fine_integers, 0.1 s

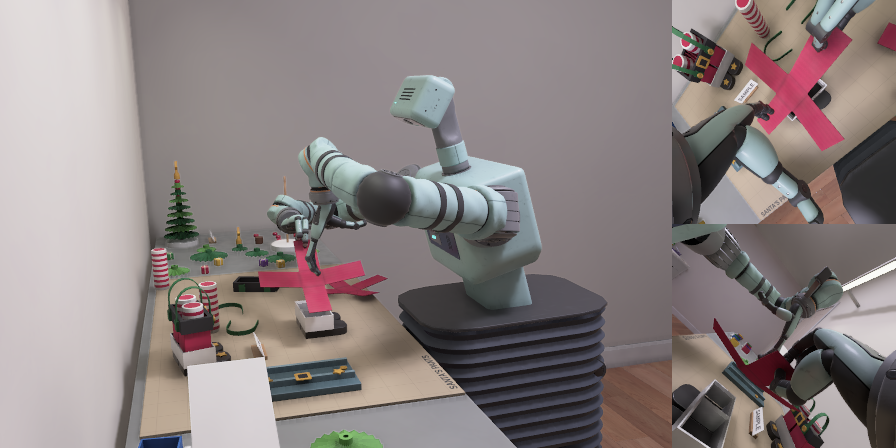R 446 -39 177, 3 73 -69, -3 69 72, 0, tips 15 31 90, 16 41 91, 5 39 53. L 381 77 195, -67 0 -75, -75 -2 67, 81, tips 12 31 89, 18 -110 90, 3 -111 91. Base. Camera 696 1439 539, -21 -96 -20, -97 22 -3
44629,-3890,17688,-240,28527,12254,0,1505,3080,9039,1649,4099,9107,502,3864,5275,38110,7735,19461,18139,-17836,-6883,8060,1250,3127,8910,1783,-11000,8958,328,-11056,9116,0,0,0

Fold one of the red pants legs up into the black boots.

44555,-2480,15487,-1274,28128,13023,0,1605,4331,8358,1830,3101,8391,502,3781,5299,38078,7833,19506,18060,-17805,-6867,8060,1272,3106,8902,1783,-10975,9032,332,-11084,9121,-1,-2,-1
